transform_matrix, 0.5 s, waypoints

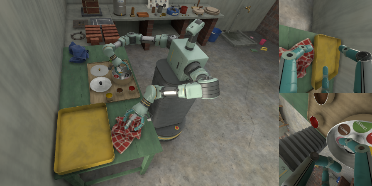R 481 -163 134, -51 38 -77, -7 -91 -40, 68, tips 0 29 102, 42 24 147, -42 25 147. L 584 420 256, 64 34 -69, 48 53 70, 80, tips 0 48 147, 42 -24 147, -42 -24 147. Base. Camera 717 820 1038, -25 -60 -76, -95 28 9
right matrix: 0.855 -0.072 -0.514 0.481 0.151 -0.913 0.379 -0.163 -0.497 -0.402 -0.769 0.134; gripper: 0.068; thumb: 0.000 0.029 0.102; index: 0.042 0.024 0.147; middle: -0.042 0.025 0.147
left matrix: -0.605 0.476 0.639 0.584 0.776 0.531 0.339 0.420 -0.178 0.701 -0.690 0.256; gripper: 0.080; thumb: 0.000 0.048 0.147; index: 0.042 -0.024 0.147; middle: -0.042 -0.024 0.147
base: 0.000 0.000 0.000

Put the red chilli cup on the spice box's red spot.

right matrix: 0.765 0.347 -0.542 0.462 0.278 -0.938 -0.208 -0.116 -0.580 0.008 -0.814 0.128; thumb: 0.000 0.028 0.102; middle: -0.042 0.024 0.147
left matrix: -0.604 0.476 0.639 0.584 0.777 0.531 0.339 0.420 -0.178 0.701 -0.690 0.256; gripper: 0.081; thumb: 0.000 0.049 0.147
